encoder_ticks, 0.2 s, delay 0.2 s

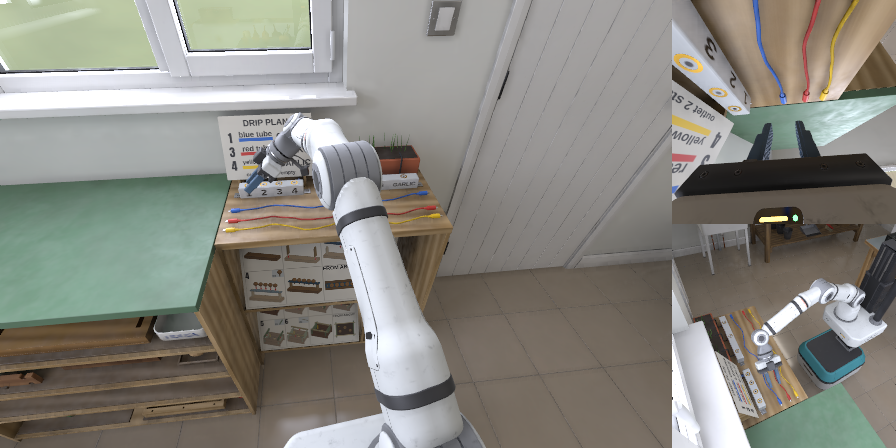R joints -7 53 56 48 69 85, 773 238 98, 6 70 -71, -100 9 1, 32. Torso joints 338. Camera 6 134 596, 73 -14 -66, -19 -98 0
1973,2650,2681,2591,2835,3016,32,338

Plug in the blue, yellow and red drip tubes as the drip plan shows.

1973,2646,2675,2589,2842,3024,32,306
